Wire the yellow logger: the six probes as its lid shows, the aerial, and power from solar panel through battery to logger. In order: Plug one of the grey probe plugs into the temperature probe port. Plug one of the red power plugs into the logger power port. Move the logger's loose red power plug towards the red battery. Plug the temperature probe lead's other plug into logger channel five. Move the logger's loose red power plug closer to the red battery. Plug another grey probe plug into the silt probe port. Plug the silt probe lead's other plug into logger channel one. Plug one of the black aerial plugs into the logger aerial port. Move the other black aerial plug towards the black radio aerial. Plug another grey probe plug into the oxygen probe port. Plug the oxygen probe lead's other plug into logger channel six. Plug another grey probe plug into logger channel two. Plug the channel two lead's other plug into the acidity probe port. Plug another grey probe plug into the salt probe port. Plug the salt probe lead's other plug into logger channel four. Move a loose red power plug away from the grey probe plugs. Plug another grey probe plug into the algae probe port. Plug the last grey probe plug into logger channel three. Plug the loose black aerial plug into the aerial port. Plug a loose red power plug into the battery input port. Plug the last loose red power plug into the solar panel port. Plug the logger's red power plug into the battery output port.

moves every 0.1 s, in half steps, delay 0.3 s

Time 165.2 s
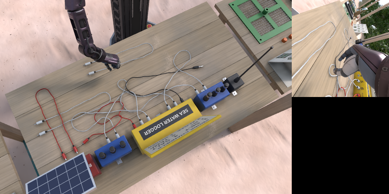C571 R475785385509594467597500525015t512520604i513559605m506536562r491534555l482532550e444692431

R444504504481592508500
R446504503483592510500e437616613
R448504501485588514500e458622581
R449504497485586516500e476610543
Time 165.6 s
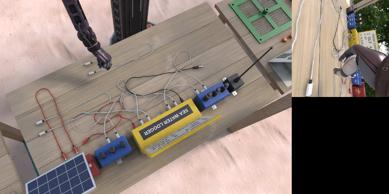C571 R462786386483588456593500464015t512520604i513559605m506536562r491534555l482532550e431696451

R457512496487574515500
R467520495491558513500
R481524496495534509500
R492522497498516504500
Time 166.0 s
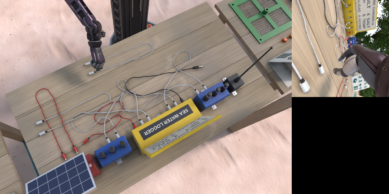C571 R451787387453582467557500418015t512520604i513559605m506536562r491534555l482532550e422718468

R500514498
hold
hold
hold
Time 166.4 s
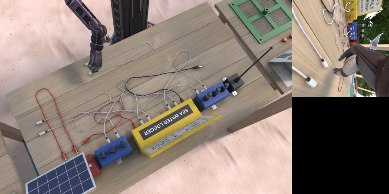C571 R447791387444579476539500408015t512520604i513559605m506536562r491534555l482532550e422728465

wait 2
R504500498
hold
R504500498
hold
R504498500
hold
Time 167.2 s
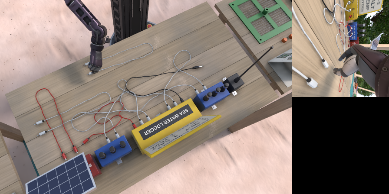C571 R447792387444579476539500408015t512520604i513559605m506536562r491534555l482532550e422728465

R502502500
R500512500
R500524502
R500538502
R498546502
R498542500
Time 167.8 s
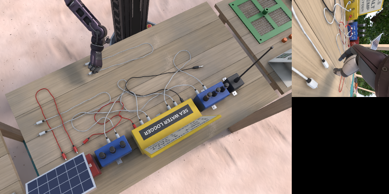C571 R447793386444579476539500408015t512520604i513559605m506536562r491534555l482532550e422728464

R500534502500502500500
R502522500
R502514500t500505500i500495500
R504506500
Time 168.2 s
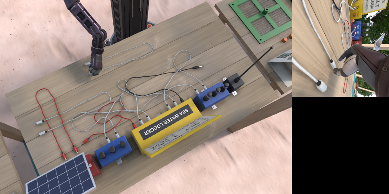C571 R446801387444579476539500408015t512520604i513559605m506536562r491534555l482532550e423733463

Ri500495500
R502500502t500504500i500495500
Ri500495500
Rt500504500i501495500
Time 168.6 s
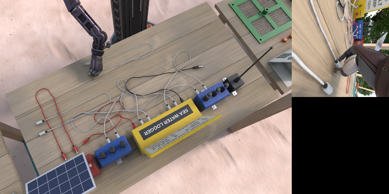C571 R446804387443579476538500408010t513523604i513556605m506536562r491534555l482532550e423735462

R502500500t500504500i501494500
Rt500502499i500496499
Rt501510496i502488495m500500499r500500499l500501499
Rt502519493i504481491m500500497r500500497l501500498
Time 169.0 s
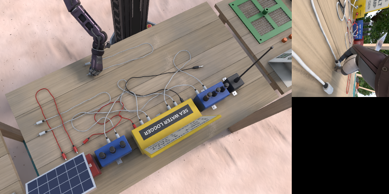C571 R446804387443579476538500408005t512526604i513551606m506536562r491534555l482532550e423735462

Rt502515495i503486494
R502494500t501510497i501491497m500500497l501500498
R502486500t501512496i501489496m500500497r500500498l501500498
R504468500r500500498
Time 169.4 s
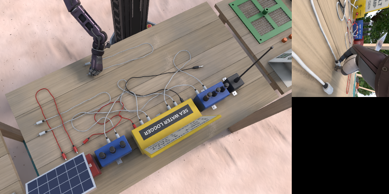C571 R446804387443579476538500408003t513528604i513549605m506537561r491534554l482533549e423735462

R504450500t502510497i502490497m500500497r500500498l500500498e497478510
R508432499500498502500r500500498l500500498
R520428498502492502500m500500498r500500498
R546438493506484503500m500500498r500501498l500500498
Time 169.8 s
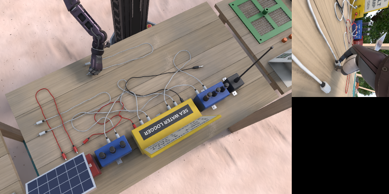C571 R446802387444579476538500408003t512528604i513549605m506537557r492534551l483533547e423733462

R575454484511474505500t501510497r500501498l500501498
R604472477515462509500i501490496m500501498
R620484474515456513500r500501499e523490409
R628488475516452515500l500501499e534502400
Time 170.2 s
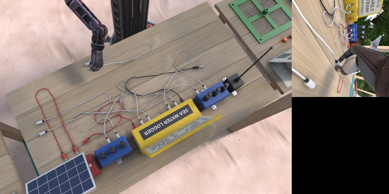C571 R450789386444579475543502410003t513528604i514549606m506537555r492534549l482533545e422726463

R628488475516454515500
R628488475516454515500
R628488475514454515500
R628488475512452515500
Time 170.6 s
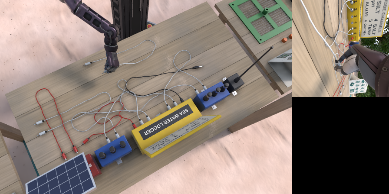C571 R471784381446578468565514425003t513528604i513549605m506538553r492535548l482534543e427723446

R627488479508454515500t501512496i502488496r500501499l500501500
R625490485505456512500t501514495i502486494
R620496494503460506500i502486495
R617498504500464496500t501510497i502489496
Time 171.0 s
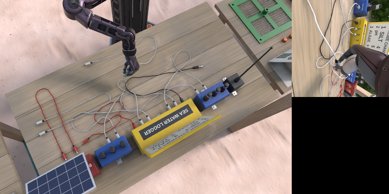C571 R496782376450576459583528451003t513528604i513549605m506538553r492535548l482534543e438724427

R612502511497468490500t501513496i502487495
R610502515497468488500t501509497i502490496
R610504515497468486500i502490497
R610504515499470486500t501512496i502488496e559510468
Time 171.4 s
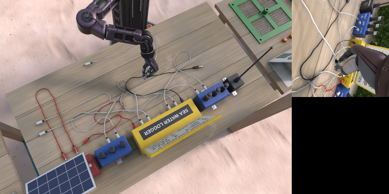C571 R520781374459575448591533476003t513528604i513549605m506538553r492536547l482535543e452728413

R610504515499470486500t501511497i501490497e563508470
R608504515499470486500t502513496i502487495e564508474
R610504517501468486500t502516495i503484494e564510476
R610504515503470486500t502518493i503482492
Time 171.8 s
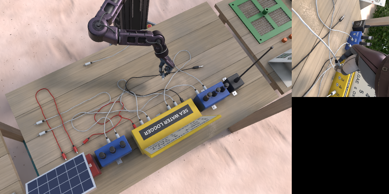C571 R542782377478577440597525495003t513528604i514549605m506538553r492536547l482535543e464731405

R610504515503468486500t502520492i503480491
R608504513503470486500t503522491i504478489
R610504515503468486500
R610504515503470488500
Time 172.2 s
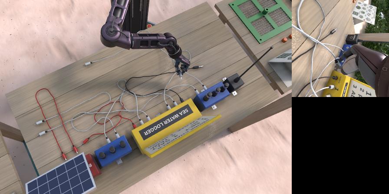C571 R564783379497578437598516516003t513528604i514549605m506538553r492536547l482535543e478733400

R606504512505470487500i504479490
R595506505505474489500
R576508494503480492500
R555510482501488494500
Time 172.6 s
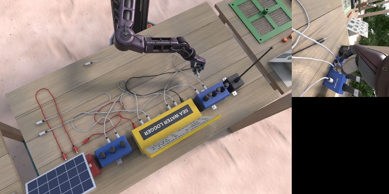C571 R586784382517579441593507536002t513528604i513548605m506538553r492536547l482535543e493735398

R534512477e538496502
R520510480t502521491i503481491e524500504
R511506487t502514495i502487495e512502503
R504502496t502509497i501491497e502504502
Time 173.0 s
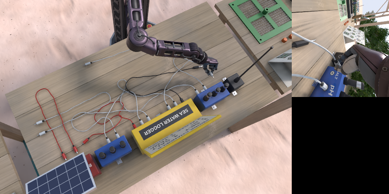C571 R602786381529579446587501549002t513528604i514549605m506538553r492536547l482535543e506736398

Re500502500
hold
Rt501510497
hold
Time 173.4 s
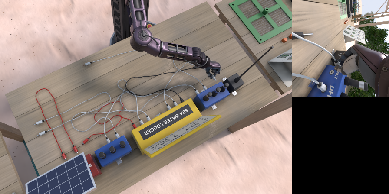C571 R605788377530579446587500549003t513528604i514549605m506538553r492536547l482535543e509736398

hold
hold
R499500506
hold
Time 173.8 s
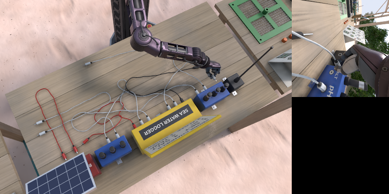C571 R605788377530579446587500549003t513527604i514549605m506538553r492536547l482535543e509736398

hold
hold
R498514496502500502500
R497528490506500503500
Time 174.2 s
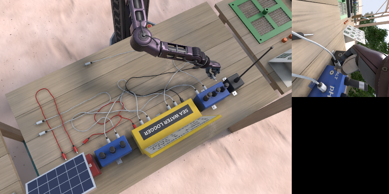C571 R605788378530579446587500549003t513527604i514549605m506538553r492536547l482535543e509736398

R495540488508500503500
R497538488506500503500
R499526490504500504500
R503508490
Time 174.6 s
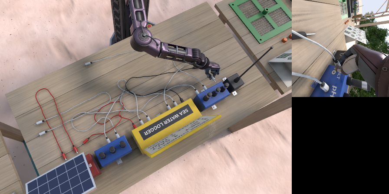C571 R605791377529580448587500549003t513527604i514549605m506538553r492536547l482535543e510737399

R505498493
R505496493
R505496493
R505498491
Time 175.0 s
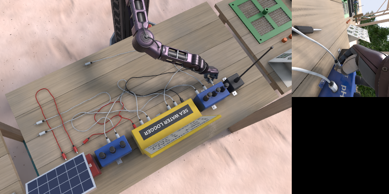C571 R605796374528583451587500549003t513527604i514549605m506538553r492536547l482535543e512740399

hold
Rt501511496i501490496
Rt501514495i502487495
Rt501516494i502485494
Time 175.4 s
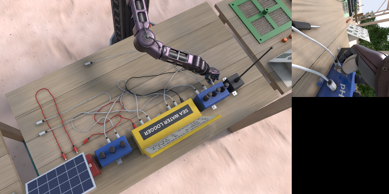C571 R606796373527583451587500549003t514528604i514549605m506538553r492536547l482535543e513741400

Rt501518494i503483493
R504498498t503527487i505474486
R505498491t504534481i507467479
R507498487t504534480i506466478
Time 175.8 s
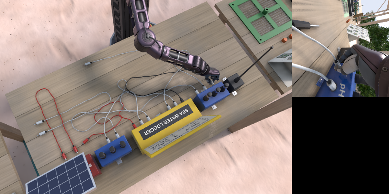C571 R606796373527583451587500549003t514528604i514549605m506538553r492536547l482535543e514741400

R508498481
R506498477
R507498473t502533481
R507500473
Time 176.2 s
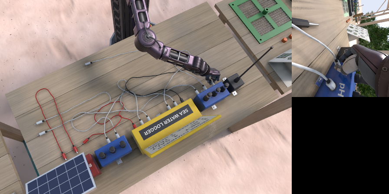C571 R606796372528583451587500549001t515530603i514549605m506538553r492536547l482535543e515741400

Rt496531482
hold
Ri508464476
hold
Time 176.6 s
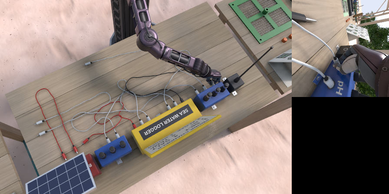C571 R607795369528583451587500550000t520531603i513550605m506538553r492536547l482535543e517743401

hold
Rt496531483i507464477
hold
hold
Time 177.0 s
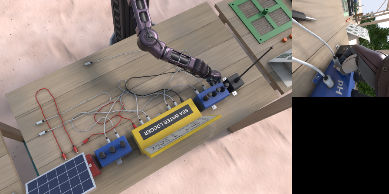C571 R607795369528583451587500550000t518531603i513550605m506538553r492536547l482535543e517743401

R500498498
R499498506500500500500t499525488i505471484
Rt500509497i501489496
R500498504t502499500i500501500
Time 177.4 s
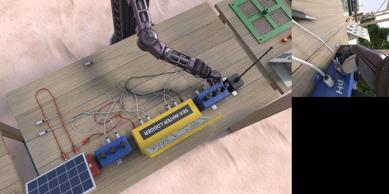C571 R607796369528583451587500549001t515530603i514550605m506538553r492536547l482535543e517743401

Rt502497500i500503500
Rt501496500i500505500
Rt499494500i500506500m500499504r500499504l500499503
Ri499504500m500500505r500499503l500499502
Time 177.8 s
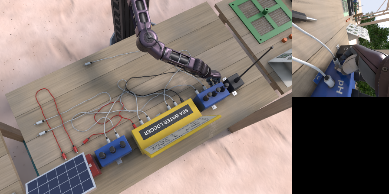C571 R607796369528583451587500550003t514529604i513551605m506538553r492536547l482535543e516742401

Rt498497501m499500506r500498506l501498505
Rm499500505r500500503l500499502
Rm500500502r499501503l501498503
Rm500500502r500500502l501499502
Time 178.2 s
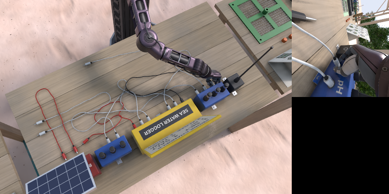C571 R607795369528583451587500549011t514523604i513557605m506537556r492535549l481535545e516742401

Rm500500502
Rl500500501
Rr500499501l500500501
R499500506i500499500m500500501
R495500515e490492497
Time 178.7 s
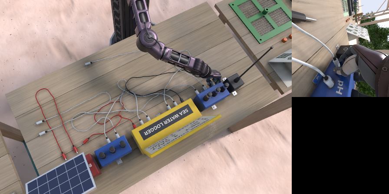C571 R607795369528583451587500550012t513522605i513557605m505537561r492535554l483532549e516742401

R490500521r500500501e485488493
R486500525e483486492
R486500525
R488500525
R490500519
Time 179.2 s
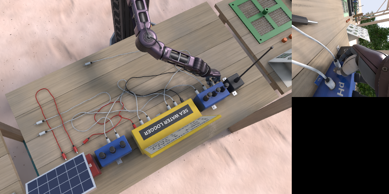C571 R606796371528583451587500550012t513522605i513557605m505537562r492534555l482532549e515741400

R495500513
hold
hold
Rt500505500i500495500
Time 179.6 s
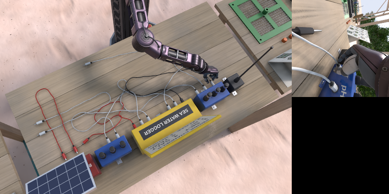C571 R604796375528583451587500549012t513522605i513557605m505537562r492534556l482532550e511739399

hold
Rt499505500i500494500
Rt500505500i501494500
Rt500505500i501494500
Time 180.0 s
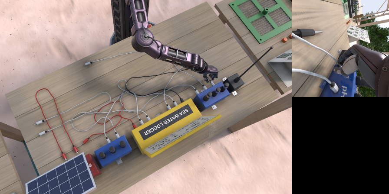C571 R604796376528583451587500550009t513524605i513555606m505537562r492534556l482532550e511739399

Rt500505500i501494500
Rt500505500i501494500
Rt500504498i500495498
R500498502t501511496i502489495m500500498r500500498l500501499
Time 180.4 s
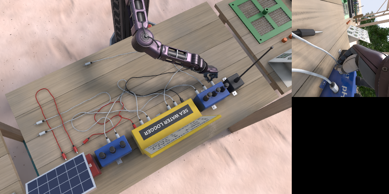C571 R604796376528583451587500550000t513530605i514548606m505537562r492534556l482532550e511739399

Rt502521492i504480491m500500497l500500498
Rt502523492i504480491r500500497l501500498
Rm500500497l501500498
Rr500500498l501500498
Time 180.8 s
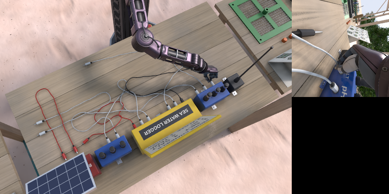C571 R604796376528583451587500550000t513530605i514545606m505537561r492534555l482533549e511739399

Rm500500497r500500498l500500498
Ri504479491r500500498l500500498
Rt501513495i502487495m500500497r500500498l500500498
R500498500t501515495i503485494r500500498
R502498498t501518494i503483493m500500498r500500498l500501499
R505498489t501515495i503485494m500500498r500501498l500501499
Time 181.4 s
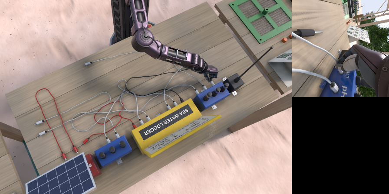C571 R604796376528583451587500549000t513532605i514545606m505537556r492534551l483533545e511739399

R508496483t501518493i503483493m500501498
R512496477t501520492i503480491l500501499
R514498475t500522490i504478490r499501499
R512500475t500524489i504476488
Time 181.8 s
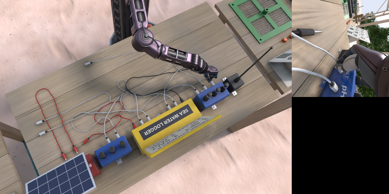C571 R604796375528583452587500550000t514532605i514545606m505537554r492534548l482533544e511739399

Rt499526487i504474486l500501500
R506496483498500498500t499526488r500501499
hold
hold
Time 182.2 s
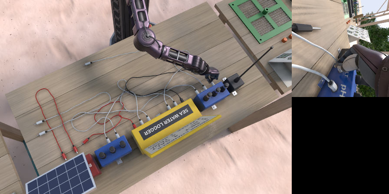C571 R605796374528584452587500550000t517533605i515544606m505538553r491535548l482534543e513741400

hold
R503496494t499522490i504477489m500500501r500500501
R500498504500500500500t497509496i501491496m500499504r500498502l501499503
R498498504t496493499i499508499m500500506r500499504l501497504
R498496504t497488499i499514499m500499508r500499505l500499504
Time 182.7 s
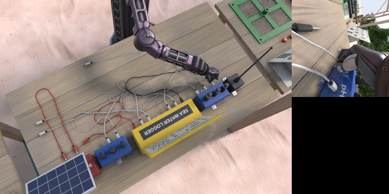C571 R605796374528584453586500551000t517533605i515544606m505538553r492536547l482535543e513741400

R499486506t497486500i498515499m500499506r500499503l500499502
R495472513i498513499r500500502l500500501
R488454523t499496500i499504500r500500502l500500501
R483442532i500500501l500500501
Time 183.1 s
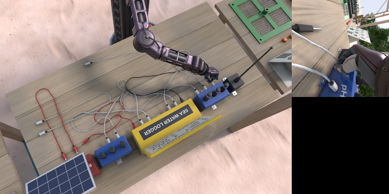C571 R605796374528584453586500551003t514528604i514550605m505537559r492535551l482533546e512740399

R483448532t500501500i500498501r500500502l500500501e469464493
R486462525t500501500l500500501e478472496
R494480517l500500501e490482497
Ri500499500r500499501l500500501
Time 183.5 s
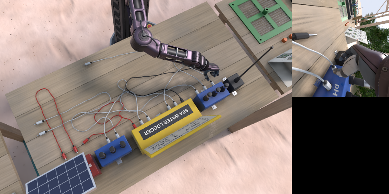C571 R603789377528583453586500551017t512519604i512561605m505536562r492534554l482533548e508736398

hold
Rl501500501
hold
B500498499
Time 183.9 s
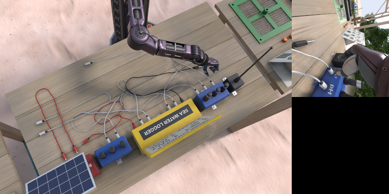C571 R601784381528583453586500551015t512520604i512559605m505536562r492534555l482533549e506732397

B499491496
B498481490
B496470485
B494460480
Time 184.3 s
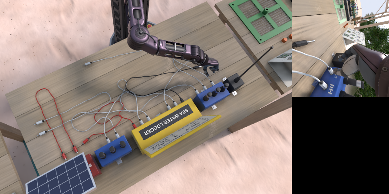C571 R601784380528584453586500551015t512520604i513559605m505536562r492533556l482533550e506732397

B493453476
B492447473
B491443471
B490438469
